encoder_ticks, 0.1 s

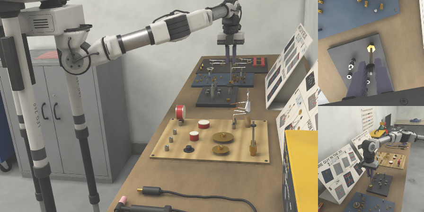R joints -15 102 -96 54 103 -93 162, 738 442 136, -1 0 -100, 100 -7 -1, 15. Torso joints 652. Base. Camera 854 -1147 521, -26 90 -34, 97 25 -8
1882,3208,959,2658,3222,992,3889,15,652,0,0,2048

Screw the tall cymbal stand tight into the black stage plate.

1884,3208,960,2660,3222,992,3886,30,652,0,0,2048
